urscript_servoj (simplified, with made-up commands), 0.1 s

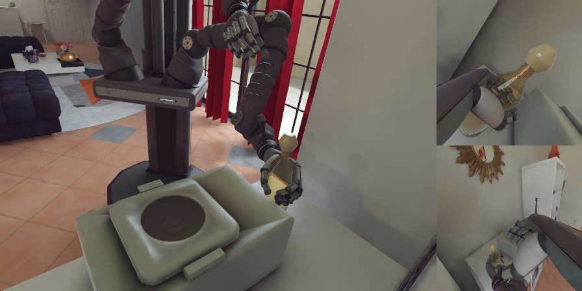R joints -57 58 26 65 85 -68 -41, 445 458 350, 44 60 -67, 89 -40 22, 60, tips 15 5 139, 21 80 141, 4 80 141, -12 80 136, -28 82 121. L joints 63 51 35 105 -18 -52 46, 676 532 83, 94 -28 -21, -29 -96 -2, 9, tips 14 -30 136, 22 -56 137, 4 -54 137, -12 -57 136, -26 -70 120. Torso joints 497. Camera 1151 447 447, -87 -9 -48, -15 99 8
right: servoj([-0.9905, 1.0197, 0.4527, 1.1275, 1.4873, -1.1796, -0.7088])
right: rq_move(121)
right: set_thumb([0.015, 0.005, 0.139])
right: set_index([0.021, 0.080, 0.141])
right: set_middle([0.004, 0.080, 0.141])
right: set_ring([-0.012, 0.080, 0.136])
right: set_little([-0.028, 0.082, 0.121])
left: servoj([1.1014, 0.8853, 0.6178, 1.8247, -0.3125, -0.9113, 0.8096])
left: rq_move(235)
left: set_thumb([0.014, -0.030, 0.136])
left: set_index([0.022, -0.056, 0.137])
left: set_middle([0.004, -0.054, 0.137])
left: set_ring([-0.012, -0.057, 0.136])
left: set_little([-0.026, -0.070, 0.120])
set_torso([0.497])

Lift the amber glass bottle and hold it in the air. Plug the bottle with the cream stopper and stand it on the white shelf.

right: servoj([-0.9905, 1.0195, 0.4529, 1.1267, 1.4878, -1.1797, -0.7099])
right: rq_move(120)
right: set_little([-0.027, 0.082, 0.121])
left: servoj([1.1098, 0.8927, 0.6202, 1.8301, -0.3256, -0.9189, 0.8205])
left: rq_move(226)
left: set_thumb([0.014, -0.028, 0.136])
left: set_index([0.022, -0.059, 0.137])
left: set_middle([0.004, -0.058, 0.137])
left: set_ring([-0.012, -0.061, 0.136])
left: set_little([-0.026, -0.073, 0.120])
